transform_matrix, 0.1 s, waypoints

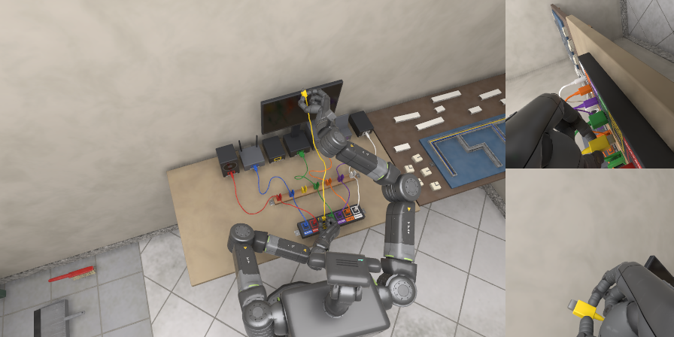R 689 -81 554, 80 59 -12, 60 -80 2, 5, tips 19 32 107, 18 60 108, 7 45 63, -10 43 56, -22 42 51. L 390 -140 67, 92 3 -38, -2 100 2, 4, tips 15 -33 124, 16 -59 125, 6 -45 63, -10 -43 56, -22 -41 51. Base. Camera -51 219 1461, 48 -7 -88, -20 -98 -4
right matrix: 0.084 0.596 0.799 0.689 0.081 -0.803 0.590 -0.081 0.993 0.015 -0.116 0.554; gripper: 0.005; thumb: 0.019 0.032 0.107; index: 0.018 0.060 0.108; middle: 0.007 0.045 0.063; ring: -0.010 0.043 0.056; little: -0.022 0.042 0.051
left matrix: -0.385 -0.017 0.923 0.390 0.016 1.000 0.025 -0.140 -0.923 0.025 -0.385 0.067; gripper: 0.004; thumb: 0.015 -0.033 0.124; index: 0.016 -0.059 0.125; middle: 0.006 -0.045 0.063; ring: -0.010 -0.043 0.056; little: -0.022 -0.041 0.051
base: 0.000 0.000 0.000

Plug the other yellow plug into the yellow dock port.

right gripper: 0.000; thumb: 0.019 0.037 0.105; index: 0.019 0.052 0.104
left matrix: -0.346 -0.070 0.936 0.390 -0.011 0.997 0.070 -0.141 -0.938 0.014 -0.346 0.065; gripper: 0.000; thumb: 0.018 -0.055 0.116; index: 0.019 -0.038 0.116; ring: -0.010 -0.043 0.055
